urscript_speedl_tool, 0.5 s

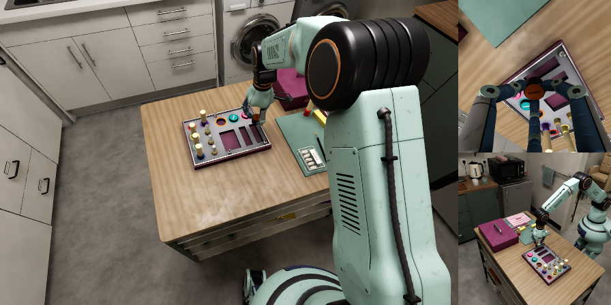R 102 606 521, 0 100 0, -75 0 -66, 30, tips 0 -23 146, 20 11 146, -20 12 146. Base. Head 7 59. Camera 700, 0 85 52, 100 0 0

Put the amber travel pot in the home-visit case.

speedl(in_tool([-0.187, 0.119, 0.034, 0.00, 0.00, -0.21]), a=5)
rq_move(227)
set_thumb([0.000, 0.004, -0.002])
set_index([-0.002, 0.000, -0.002])
set_middle([0.002, -0.002, -0.002])
set_base([0.000, 0.000, 0.000])
set_head([0.00, 0.00])
